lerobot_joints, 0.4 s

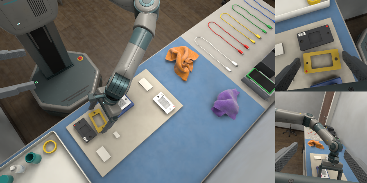R joints 49 30 1 126 -79 84 -12, 509 -126 380, 21 96 -21, 97 -19 12, 128. L joints 91 22 -101 84 -71 59 -41, 658 -16 40, -5 -43 -90, -99 11 1, 115. Torso joints 620. Camera 937 -75 894, -30 31 -90, 61 79 7
{"right_j1.pos": 49.4, "right_j2.pos": 29.8, "right_j3.pos": 0.8, "right_j4.pos": 125.9, "right_j5.pos": -78.6, "right_j6.pos": 84.2, "right_j7.pos": -11.7, "right_grip.pos": 100, "left_j1.pos": 91.1, "left_j2.pos": 22.2, "left_j3.pos": -101.1, "left_j4.pos": 83.9, "left_j5.pos": -70.9, "left_j6.pos": 58.9, "left_j7.pos": -40.9, "left_grip.pos": 90, "t1.pos": 620.4}

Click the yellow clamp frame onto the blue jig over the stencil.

{"right_j1.pos": 49.7, "right_j2.pos": 29.8, "right_j3.pos": 0.8, "right_j4.pos": 125.8, "right_j5.pos": -78.5, "right_j6.pos": 84.2, "right_j7.pos": -11.5, "right_grip.pos": 100, "left_j1.pos": 90.6, "left_j2.pos": 21.9, "left_j3.pos": -102.1, "left_j4.pos": 83.5, "left_j5.pos": -71.0, "left_j6.pos": 57.8, "left_j7.pos": -41.3, "left_grip.pos": 90, "t1.pos": 618.2}
